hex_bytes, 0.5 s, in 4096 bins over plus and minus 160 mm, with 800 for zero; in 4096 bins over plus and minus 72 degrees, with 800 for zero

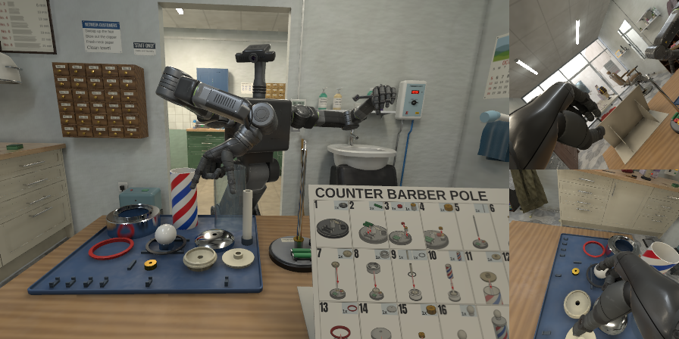R -103 182 607, -12 91 -40, -95 0 31, 68, tips 15 -10 124, 15 103 125, 6 43 74, -10 40 66, -21 39 60. L 462 -29 951, -23 71 -66, 35 70 63, 16, tips 15 -31 124, 21 -62 125, 4 -62 126, -12 -62 122, -28 -65 109. Base. Camera 397, 0 22 98, 100 -2 0

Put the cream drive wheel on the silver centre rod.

6968D7CD67207F69DF4AD8008008008008008008008008008008008008008008007FC7FE806800800800D5D800800800800800800800800800800800800800800800800800800
